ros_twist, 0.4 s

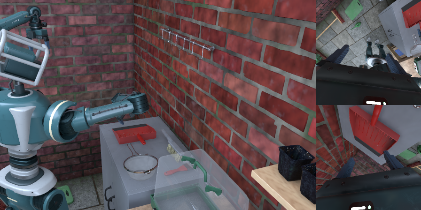R 542 -229 1088, 62 14 -77, -78 16 -60, 86. L 387 229 1461, 0 0 -100, 0 -100 0, 110. Camera -785 -998 1844, 84 36 -41, 40 -91 3

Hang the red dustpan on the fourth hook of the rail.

right_twist: {linear: {x: 0.029, y: -0.047, z: -0.034}, angular: {x: -0.21, y: 0.44, z: -0.51}}
right_gripper: {position: 0.055}
left_twist: {linear: {x: 0.000, y: 0.000, z: 0.000}, angular: {x: 0.00, y: 0.00, z: 0.00}}
left_gripper: {position: 0.110}
